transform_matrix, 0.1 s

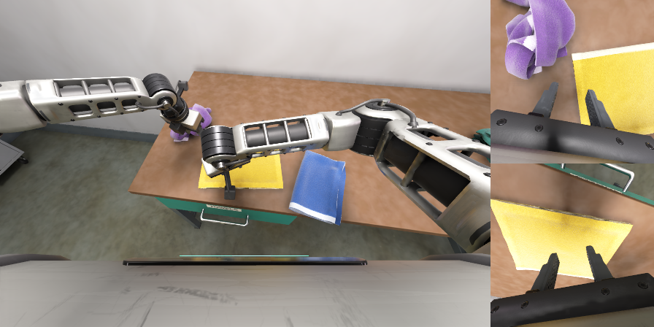R 366 44 903, 33 -2 -94, -35 92 -14, 46. L 509 177 907, 29 -9 -95, -36 -93 -2, 47. Base. Head 0 58. Camera 109 0 1338, 53 0 -85, 0 -100 0
right matrix: -0.875 -0.354 0.329 0.366 -0.382 0.924 -0.021 0.044 -0.297 -0.145 -0.944 0.903; gripper: 0.046
left matrix: 0.886 -0.359 0.292 0.509 -0.348 -0.933 -0.091 0.177 0.305 -0.021 -0.952 0.907; gripper: 0.047
base: 0.000 0.000 0.000
head: -0.001 1.011

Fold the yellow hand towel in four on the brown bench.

right matrix: -0.916 -0.211 0.340 0.371 -0.244 0.968 -0.055 0.087 -0.318 -0.133 -0.939 0.894
left matrix: 0.924 -0.218 0.314 0.523 -0.197 -0.976 -0.095 0.171 0.327 0.026 -0.945 0.896
head: -0.002 1.010
